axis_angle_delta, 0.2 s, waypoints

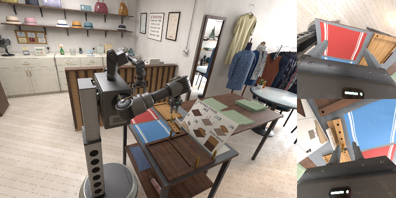R 561 -80 188, -1 0 -100, -100 7 1, 35. L 410 330 212, 0 0 -100, 100 0 0, 110. Base. Camera -165 -959 854, 42 79 -45, 90 -43 8

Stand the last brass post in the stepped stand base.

right position: 3.2 4.4 -0.9; rotation: -0.06 -0.29 -0.95 1.8
left position: 0.0 0.0 0.0; rotation: -0.93 0.38 0.04 0.1
base: 0.0 0.0 0.0
